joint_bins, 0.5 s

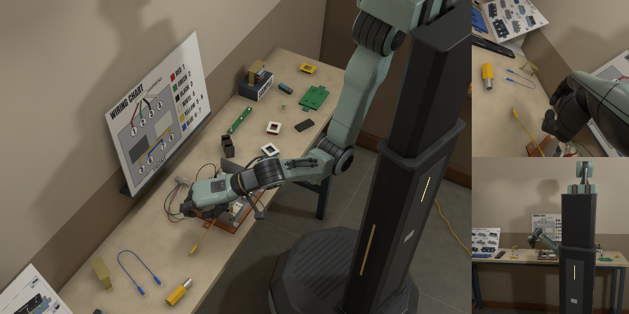R joints -93 12 113 -39 -82 27, 184 561 116, 33 14 -93, 55 77 31, 4, tips 22 40 129, 24 73 131, 8 53 90, -13 48 80. Torso joints 660. Base. Camera -658 1197 1472, 50 -47 -73, -68 -74 0

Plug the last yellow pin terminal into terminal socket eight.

127 151 90 126 95 199 9 128 128 128 128 128 128 128 128 128 128 128 128 128 128 128 128
